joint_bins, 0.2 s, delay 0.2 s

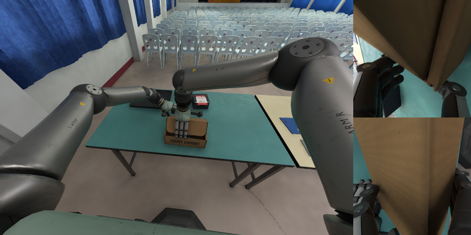R joints 112 1 -119 85 -63 16 -4, 571 20 122, 13 -1 -99, -99 4 -13, 124, tips 0 -70 146, 23 72 147, 0 72 147, -23 72 147. L joints 90 18 -132 51 -8 52 71, 705 56 52, -1 -71 -71, 2 71 -71, 28, tips 0 24 145, 23 -22 146, 0 -22 147, -23 -22 147. Torso joints 661. Base. Head 6 46. Camera 136 9 629, 69 7 -72, 10 -99 0

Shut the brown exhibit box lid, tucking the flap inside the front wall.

127 129 128 130 130 124 129 237 128 128 128 128 129 127 128 128 128 128 128 128 128 128 128 128 128 128 128 56 128 128 128 128 128 128 128 128 128 128 128 128 128 128 128 128 128 128
